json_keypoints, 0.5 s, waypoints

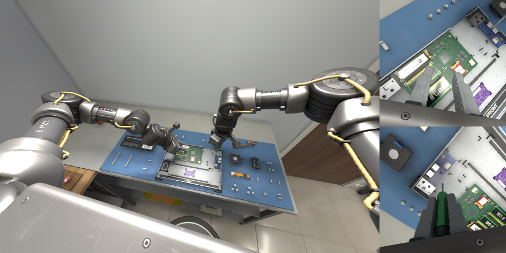R 496 -33 148, 0 0 -100, -84 54 0, 16. L 479 144 115, 37 -47 -80, -76 -65 3, 30. Base. Head 14 48. Camera 126 19 690, 65 16 -74, 24 -97 0
{"right": {"points": [496.3, -32.7, 267.6, 511.1, -42.3, 147.6, 481.1, -23.0, 147.6]}, "left": {"points": [434.8, 201.0, 211.5, 459.6, 128.2, 116.0, 497.8, 160.6, 114.4]}, "base": [0.0, 0.0, 0.000], "head": [0.243, 0.837]}

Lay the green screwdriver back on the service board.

{"right": {"points": [510.3, -10.8, 279.5, 519.7, -13.3, 159.4, 500.2, -8.9, 159.5]}, "left": {"points": [417.6, 161.2, 154.1, 461.5, 50.5, 125.2, 503.0, 78.5, 124.5]}, "head": [0.241, 0.836]}
